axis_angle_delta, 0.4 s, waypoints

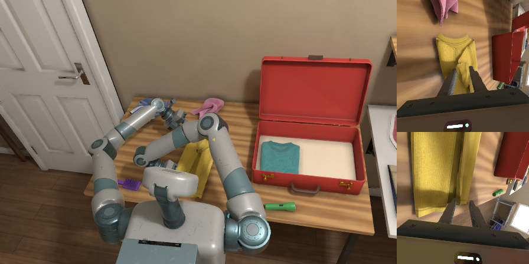R 387 53 801, -10 -70 -70, -9 -70 71, 40. L 703 67 805, -9 -70 -71, -9 -71 70, 39. Base. Camera -439 -251 2050, 67 18 -72, 14 -98 -11

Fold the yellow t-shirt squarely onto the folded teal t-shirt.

right position: 0.4 2.9 4.8; rotation: 0.99 -0.15 0.00 13.3
left position: 0.4 3.1 4.8; rotation: 0.99 -0.12 0.00 12.9
